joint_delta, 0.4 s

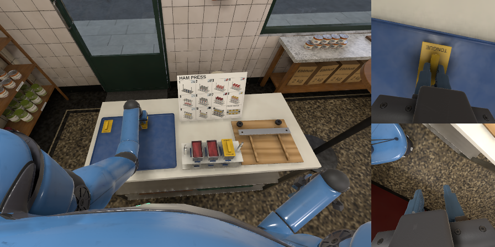R joints 44 -3 113 0 -110 -105, 317 -443 982, 0 0 -100, 87 -49 0, 40. L joints 19 22 66 1 -73 -4, 596 389 909, 25 7 -97, 26 -96 0, 13. Torso joints 831. Base. Camera 100 14 1744, 53 10 -84, 19 -98 0

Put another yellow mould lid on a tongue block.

L430444683482372571493
